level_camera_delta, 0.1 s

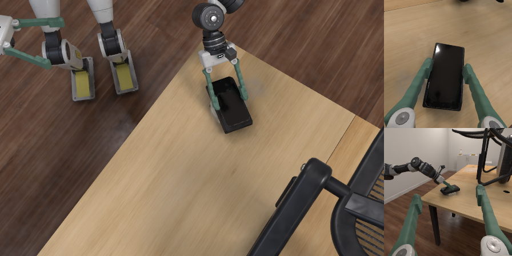R -387 1155 677, 99 7 -14, -12 -15 -98, 124. L 84 1353 598, 26 68 -69, -94 0 -35, 72. Camera 1424, -2 94 35, 100 2 0

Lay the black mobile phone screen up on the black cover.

R500500500 L500501500500500500524
